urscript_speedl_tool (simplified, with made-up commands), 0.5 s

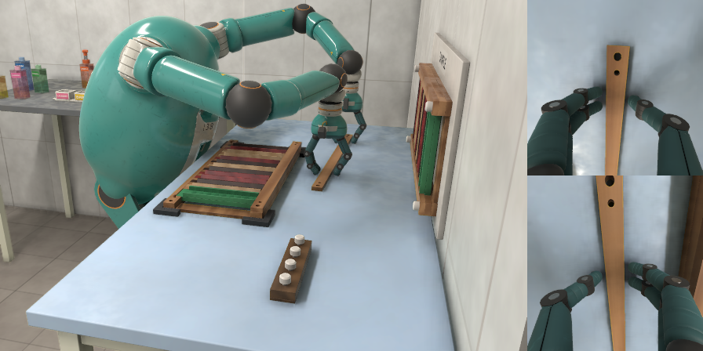R 169 442 1226, 0 100 0, -95 0 31, 36, tips 0 -27 145, 12 26 146, -12 26 146. L 262 442 1513, 1 100 0, 95 -1 -31, 36, tips 0 27 146, 12 -26 146, -12 -26 146. Base. Camera 458, 0 35 94, 100 -1 0

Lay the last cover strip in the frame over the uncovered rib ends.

right: speedl(in_tool([0.000, 0.000, 0.000, 0.00, 0.00, 0.00]), a=5)
right: rq_move(202)
right: set_thumb([0.000, 0.013, 0.000])
right: set_index([0.000, -0.011, 0.000])
right: set_middle([0.000, -0.010, -0.001])
left: speedl(in_tool([0.000, 0.000, 0.000, 0.00, 0.00, 0.00]), a=5)
left: rq_move(208)
left: set_thumb([0.000, -0.016, 0.000])
left: set_index([0.000, 0.013, -0.001])
left: set_middle([0.000, 0.014, -0.001])
set_base([0.000, 0.000, 0.000])
